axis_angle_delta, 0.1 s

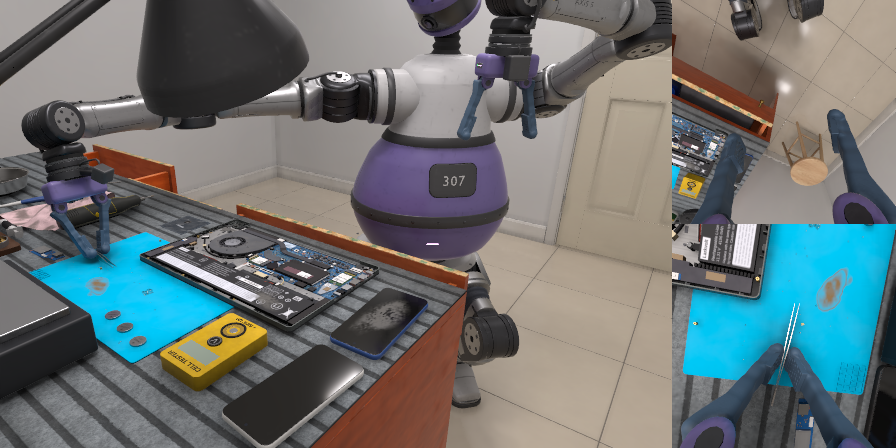R 419 -720 779, 25 22 -94, 65 -76 0, 4. L 443 -45 968, 0 0 -100, 0 100 0, 100. Camera 1191 -418 1126, -92 13 -38, 13 99 1

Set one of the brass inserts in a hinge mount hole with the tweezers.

right position: -0.4 -0.7 0.6; rotation: -0.74 0.67 0.00 2.1; gripper: 0.7
left position: 0.0 0.0 0.0
